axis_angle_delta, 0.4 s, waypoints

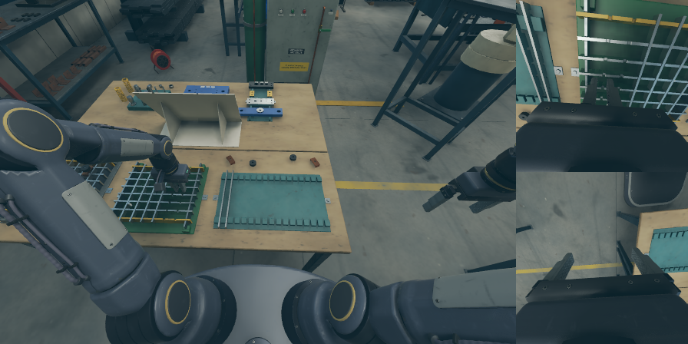R 294 -488 259, 0 0 -100, 0 100 0, 110. L 435 304 88, 0 1 -100, 0 100 1, 17. Base. Camera 46 2 723, 60 2 -80, 3 -100 0

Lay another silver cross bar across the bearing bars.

right position: 0.0 0.0 0.0
left position: -2.8 -15.8 -0.7; rotation: -0.99 0.06 0.09 0.4
base: 0.0 0.0 0.0
